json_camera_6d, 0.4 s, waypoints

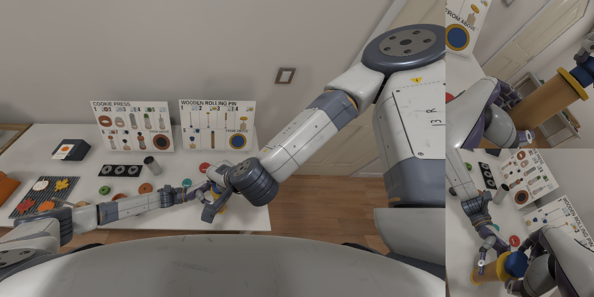R -13 126 486, 3 60 80, -66 -59 47, 31, tips 16 15 124, 15 78 125, 6 43 72, -10 40 63, -21 39 57. L -12 201 600, 86 43 -26, -50 72 -49, 40, tips 15 -16 124, 20 -71 126, 5 -71 124, -12 -72 121, -27 -68 109. Base. Head 0 54. Camera 767, 0 -58 -81
{"right": {"position": [-0.013, 0.126, 0.486], "rotation": [-0.752, 0.542, -0.375, -0.658, -0.589, 0.470], "gripper": 0.031, "thumb": [0.016, 0.015, 0.124], "index": [0.015, 0.078, 0.125], "middle": [0.006, 0.043, 0.072], "ring": [-0.010, 0.040, 0.063], "little": [-0.021, 0.039, 0.057]}, "left": {"position": [-0.012, 0.201, 0.600], "rotation": [0.021, -0.551, -0.834, -0.503, 0.715, -0.486], "gripper": 0.040, "thumb": [0.015, -0.016, 0.124], "index": [0.020, -0.071, 0.126], "middle": [0.005, -0.071, 0.124], "ring": [-0.012, -0.072, 0.121], "little": [-0.027, -0.068, 0.109]}, "base": [0.000, 0.000, 0.000], "head": [-0.002, 0.949]}

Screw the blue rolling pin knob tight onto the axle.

{"right": {"position": [-0.014, 0.126, 0.485], "rotation": [-0.022, 0.806, -0.591, -1.000, -0.013, 0.020], "gripper": 0.032, "thumb": [0.016, 0.015, 0.124], "index": [0.015, 0.078, 0.125], "middle": [0.006, 0.043, 0.074], "ring": [-0.010, 0.040, 0.065], "little": [-0.021, 0.039, 0.060]}, "left": {"position": [-0.014, 0.203, 0.603], "rotation": [0.029, -0.562, -0.827, -0.501, 0.707, -0.499], "gripper": 0.027, "thumb": [0.014, -0.048, 0.116], "index": [0.021, -0.054, 0.121], "middle": [0.005, -0.061, 0.121], "ring": [-0.012, -0.067, 0.119], "little": [-0.028, -0.067, 0.109]}, "base": [0.000, 0.000, -0.001], "head": [-0.011, 0.946]}
